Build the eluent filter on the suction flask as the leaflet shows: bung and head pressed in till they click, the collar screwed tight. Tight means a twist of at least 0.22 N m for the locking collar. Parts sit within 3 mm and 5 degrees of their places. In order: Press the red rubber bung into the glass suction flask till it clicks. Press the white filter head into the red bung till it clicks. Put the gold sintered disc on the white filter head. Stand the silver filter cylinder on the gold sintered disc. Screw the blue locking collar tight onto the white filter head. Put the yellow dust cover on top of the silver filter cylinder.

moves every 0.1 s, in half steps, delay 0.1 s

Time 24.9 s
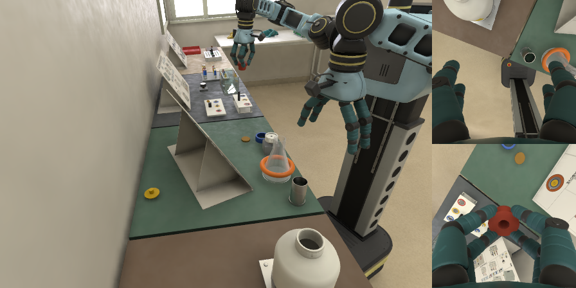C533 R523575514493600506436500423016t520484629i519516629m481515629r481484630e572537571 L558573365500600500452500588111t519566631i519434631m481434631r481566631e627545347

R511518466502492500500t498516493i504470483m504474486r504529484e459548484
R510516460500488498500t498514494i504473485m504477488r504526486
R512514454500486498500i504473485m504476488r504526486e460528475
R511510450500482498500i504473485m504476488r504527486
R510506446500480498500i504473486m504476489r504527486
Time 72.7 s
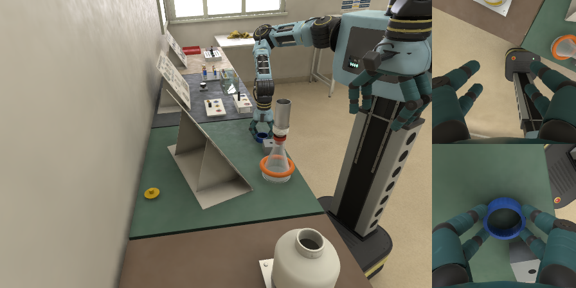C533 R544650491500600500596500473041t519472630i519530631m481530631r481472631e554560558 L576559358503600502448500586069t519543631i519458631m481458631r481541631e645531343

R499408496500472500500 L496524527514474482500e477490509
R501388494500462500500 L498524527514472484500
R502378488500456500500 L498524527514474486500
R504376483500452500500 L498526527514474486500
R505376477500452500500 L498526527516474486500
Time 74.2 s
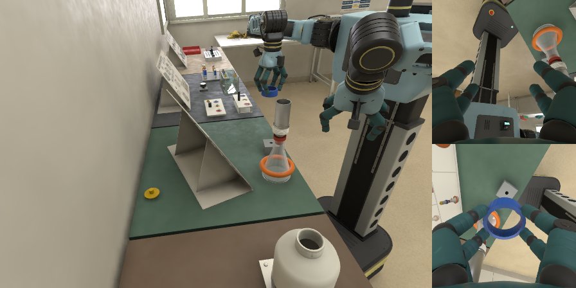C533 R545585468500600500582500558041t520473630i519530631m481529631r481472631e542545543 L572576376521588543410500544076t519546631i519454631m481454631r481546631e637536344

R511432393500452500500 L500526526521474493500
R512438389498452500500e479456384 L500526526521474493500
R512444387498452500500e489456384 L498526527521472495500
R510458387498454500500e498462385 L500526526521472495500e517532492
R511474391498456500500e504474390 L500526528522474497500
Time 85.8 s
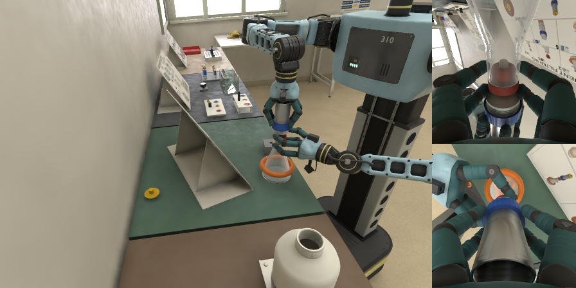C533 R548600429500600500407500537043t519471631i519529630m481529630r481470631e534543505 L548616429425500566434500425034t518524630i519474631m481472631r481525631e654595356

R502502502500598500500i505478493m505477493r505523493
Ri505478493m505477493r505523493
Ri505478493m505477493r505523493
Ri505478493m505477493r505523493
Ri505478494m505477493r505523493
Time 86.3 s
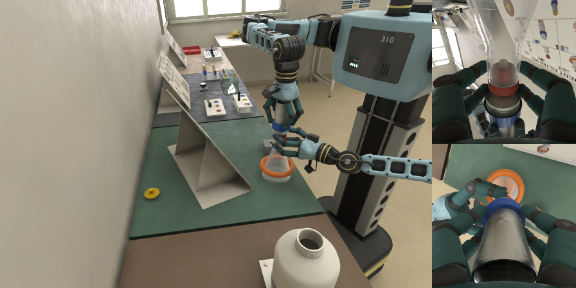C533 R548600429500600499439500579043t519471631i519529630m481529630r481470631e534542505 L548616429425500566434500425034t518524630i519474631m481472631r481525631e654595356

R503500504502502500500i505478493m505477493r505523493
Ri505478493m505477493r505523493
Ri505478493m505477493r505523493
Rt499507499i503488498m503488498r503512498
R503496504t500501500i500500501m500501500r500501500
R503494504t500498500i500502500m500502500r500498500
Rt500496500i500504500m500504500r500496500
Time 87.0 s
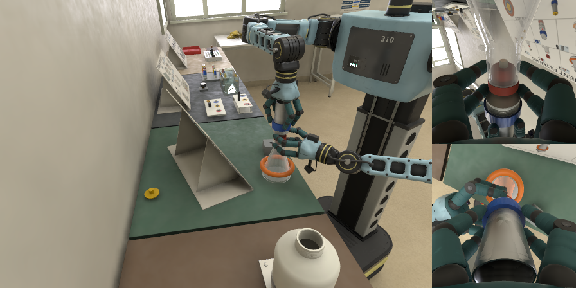C533 R548599429500600500439500579045t519469631i519531631m481531630r481469631e534542505 L548616429425500566434500425034t518524630i519474631m481472631r481525631e654595356

Rt500491500i500509500m500509500r500491500
Rt500490500i500510500r500490500
R502498500500476500500t500493500i500507500r500493500
R502498500500434500500t500498500i500503500m500503501r500497500
R502498500498396500500e500502500
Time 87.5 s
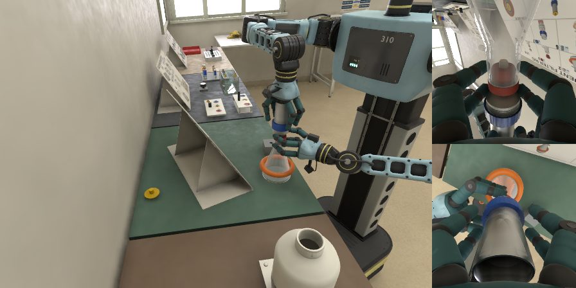C533 R548599430500600500434500575065t519459631i519540631m481539630r481460631e535542505 L548616429425500566434500425034t518524630i519474631m481472631r481525631e654595356

R502498502498374500500
R502500502500366500500
R502500502500364500500
R502500502500364500500e500504498
R502498502500364500500
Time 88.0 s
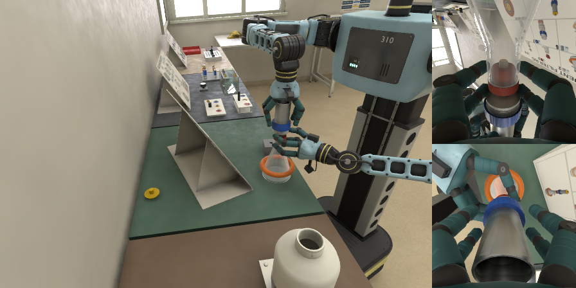C533 R548599429500600500400500494065t519459631i519540631m481540631r481459631e534543505 L548616429425500566434500425034t518524630i519474631m481472631r481525631e654595356

R502498502500364500500
R502498502500364500500
R502500502498362500500e500504500
R502500502498362500500
R502500502500362500500 Li500525490r500477492
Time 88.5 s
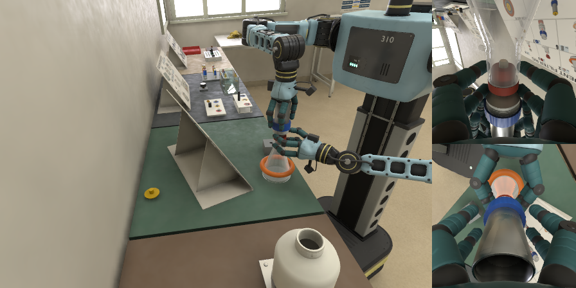C533 R548599430500600500450500413065t519459631i519540631m481540631r481459631e534544505 L548616429425500566434500425034t518524630i519474631m481472631r481525631e654595356

R502498500500364502500
R502498500500364502500e500504498
R502498502500364500500
R502498502500364500500
R502500502500364500500e500500500
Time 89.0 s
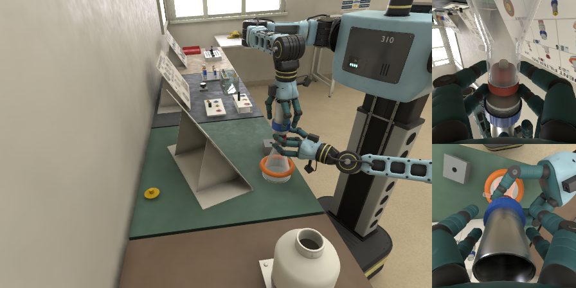C533 R548599430500600500545500411065t519459631i519540631m481540631r481459631e534545505 L548616429425500566434500425034t518524630i519474631m481473631r481525631e654595356

R502500502500362500500
R502498502500362502500
R502498502500364502500
R502498502500364500500
R502500502500364500500e500500500
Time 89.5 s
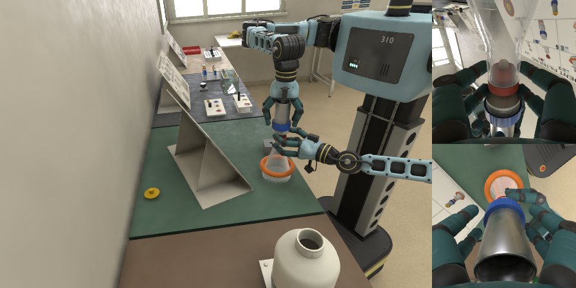C533 R548599430500600500599500488065t519459631i519540631m481540631r481459631e534546505 L548616429425500566434500425034t518524630i519474631m481473631r481525631e654595356

R502500500500362500500
R502500500498386500500
R502498502498428500500
R502498502
R502498502500490502500
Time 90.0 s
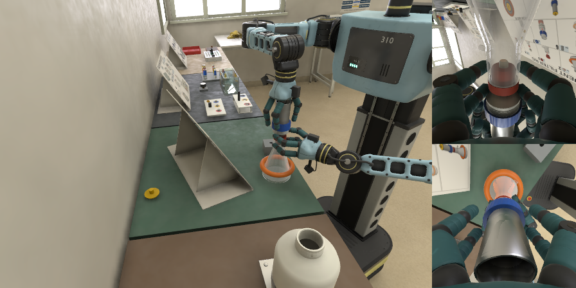C533 R547599430501600500578500562065t519459631i519540631m481540631r481459631e534547505 L548616429425500566434500425034t518524630i519474631m481473631r481525631e654595356

hold
hold
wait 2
Rt500512500i500488500m500489500r500512500
hold
Rt500512500i500488500m500488500r500512500
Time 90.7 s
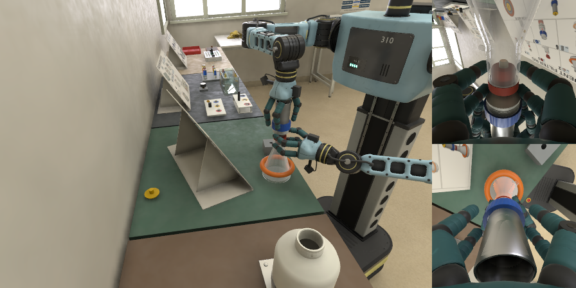C533 R547599430500600500577500564061t519462631i519539631m481539631r481461631e534547505 L548616429425500566434500425034t518524630i519474631m481473631r481525631e654595356

Rt500501500i500498500m500498500r500502500
Rt500507498i500488497m500487497r500513497
Rt500516495i500476492m500475492r500525492
Rt500522493i500468488m500467488r500533488
Rt499520494
R504498501500524500500
R504498501500566500500
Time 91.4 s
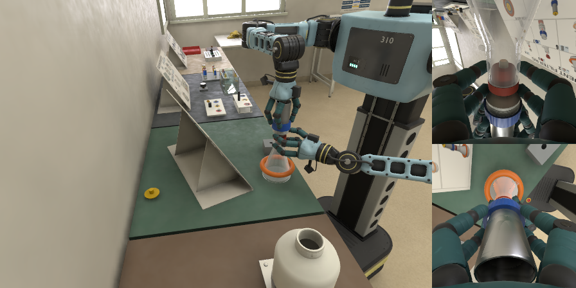C533 R547599430500600500577500564040t519472630i519528630m481530631r481470631e534547505 L548616429425500566434500425034t518524630i519474631m481473631r481525631e654595356

R504498501500604500500e500496500
R502500502500626500500
R502500502500634500500
R502500502500636500500e500498500
R502500502500638500500
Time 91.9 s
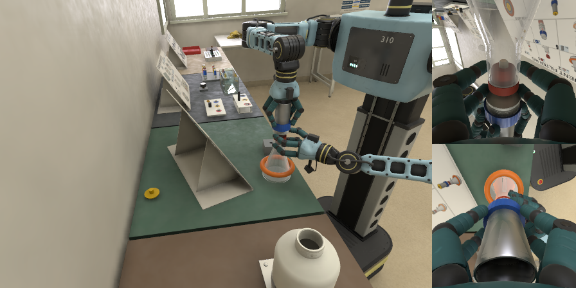C533 R548599430500600500600500501040t519472630i519528630m481530631r481470631e534546505 L548616429425500566434500425034t518524630i519474631m481473631r481525631e654595356

R502500502500638500500
R500500502500638500500e500496500
R500500502500636500500
R500500502500636500500
R500500502500638500500e500496500
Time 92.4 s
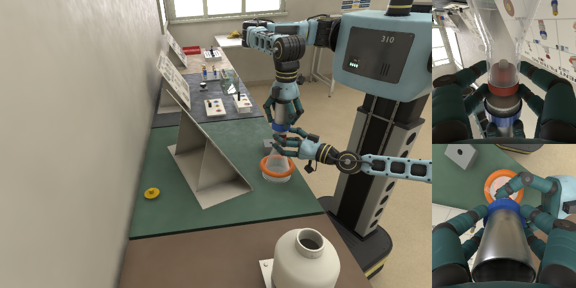C533 R548599430500600500556500417040t519472630i519528630m481530631r481470631e534546505 L548616429425500566434500425034t518524630i519474631m481473631r481525631e654595356

R500500502500638500500
R500500502500638500500e501492496
R500502502500636500500
R500502502500636500500
R501502504500638498500e501494496
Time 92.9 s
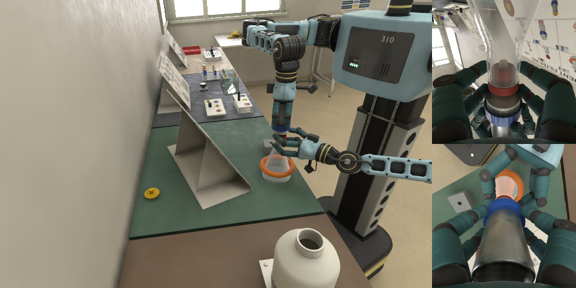C533 R548599429500600500461500408040t519472630i519528630m481530631r481470631e534545505 L548616429425500566434500425033t518524630i519474631m481473631r481525631e654595356

R501502504500638498500
R501502504502638500500
R503502504502638500500
R503502504502638500500
R503502504500636500500e500496500
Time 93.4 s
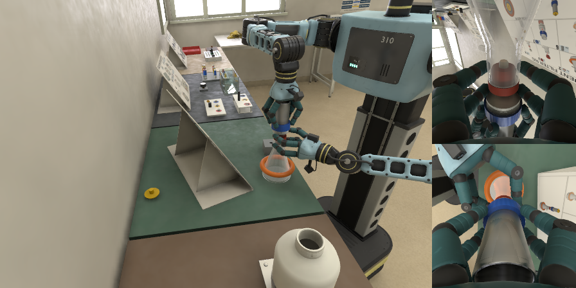C533 R548600429500600500402500482040t519472630i519528630m481530631r481470631e534544505 L548616429425500566434500425033t518524630i519475631m481473631r481525631e654595356

R503502504500636500500
R503502504500636500500
R503502504500614500500e500494502
R503502504500572500500
hold
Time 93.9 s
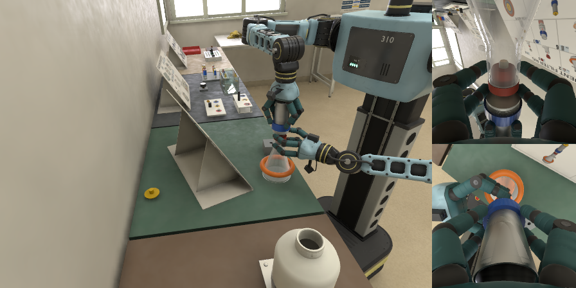C533 R547600429500600500429500570040t519472630i519528630m481530631r481470631e534543505 L548616429425500566434499425033t518524630i519475631m481473631r481525631e654595356

R505502503
hold
R505502503502500500500
hold
hold
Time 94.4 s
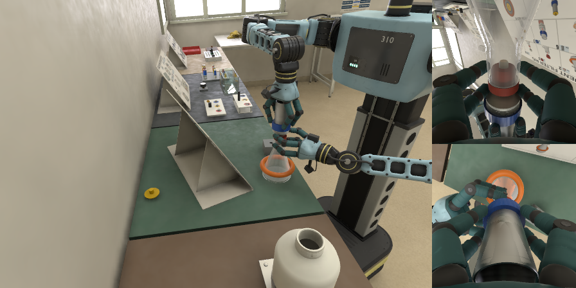C533 R547600429500600499440500580040t519472630i519528630m481530631r481470631e534542505 L548616429425500566434499425033t518524630i519475631m481473631r481525631e654595356

R503500504t500514496i500477493m500475492r500525492
R503498504t500505499i500492498m500491498r500509498
Rt500499500i500501500m500501500r500499500
Rt500497500i500503500m500503500r500497500
Rt500496500i500505500m500505500r500496500
R502498502500492500500t499490500i500510500m500510500r500491500
R502498502500456500500t499489500i500510500m500508500r500491500
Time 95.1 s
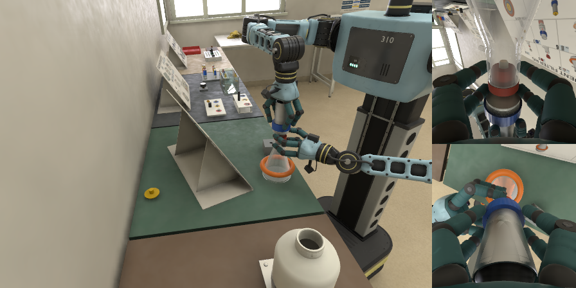C533 R547600429500600500440500580047t519468630i519532630m481533631r481466631e534542505 L548616429425500566434499425033t518524630i519474631m481473631r481525631e654595356

R502498500500414500500t499492501i500506501m500505500r500495501 Li499525490m499523493r499477492
R502498500500382500500t500498501
R504498499500368500500e500502498
R504500501500364500500
R502500502498364500500
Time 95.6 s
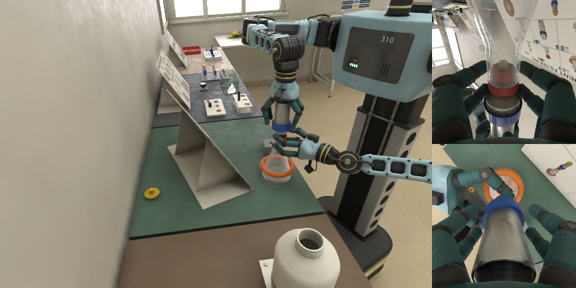C533 R548599429500600500406500534065t518459631i519540631m481540631r481459631e534543505 L548616429425500566434500425033t518524630i519474631m481473631r481525631e654595356

R502500502498364500500
R500498502500364500500e500502500
R502498500500364500500
R502498500500364500500
R502498500500364500500
